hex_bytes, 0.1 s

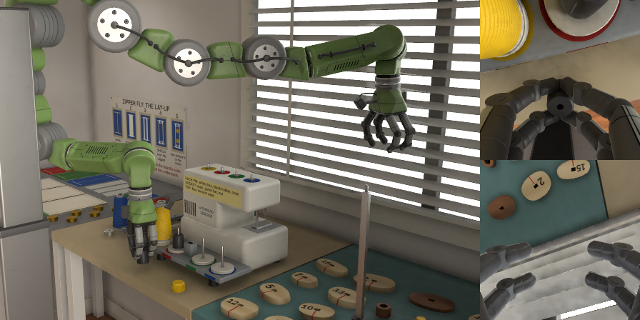R 367 274 1375, 8 99 7, -40 -4 92, 54, tips 18 -35 135, 18 35 134, -18 34 134, -18 -35 135. L -252 563 1390, 0 100 0, 47 0 -88, 0, tips 19 7 145, 18 -9 145, -18 -6 145, -18 8 145. Base. Camera 606, 0 22 98, 100 -1 0

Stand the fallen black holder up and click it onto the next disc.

8008008008008008009328008008008008008008008008008008008008298337507FF7FF880FFF800800800800800800800800800800800800800800800
